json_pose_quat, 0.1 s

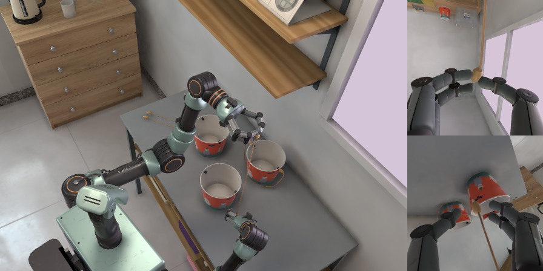R 529 -88 206, 38 61 -70, -64 72 28, 46, tips 0 -32 146, 12 31 147, -12 31 147. L 524 -96 713, 7 -98 -18, 100 7 0, 7, tips 0 13 130, 12 -12 131, -12 -8 130. Base. Camera -88 -508 1576, 44 46 -77, 75 -66 4
{"right": {"position": [0.529, -0.088, 0.206], "rotation": [0.296, -0.276, 0.878, 0.254], "gripper": 0.046, "thumb": [0.000, -0.032, 0.146], "index": [0.012, 0.031, 0.147], "middle": [-0.012, 0.031, 0.147]}, "left": {"position": [0.524, -0.096, 0.713], "rotation": [0.470, 0.523, 0.561, -0.438], "gripper": 0.007, "thumb": [0.000, 0.013, 0.130], "index": [0.012, -0.012, 0.131], "middle": [-0.012, -0.008, 0.130]}, "base": [0.000, 0.000, 0.000]}

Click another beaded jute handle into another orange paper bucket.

{"right": {"gripper": 0.050, "thumb": [0.000, -0.034, 0.146], "index": [0.012, 0.033, 0.147], "middle": [-0.012, 0.033, 0.147]}, "left": {"gripper": 0.003, "thumb": [0.000, 0.011, 0.128], "index": [0.012, -0.009, 0.129], "middle": [-0.012, -0.008, 0.129]}}
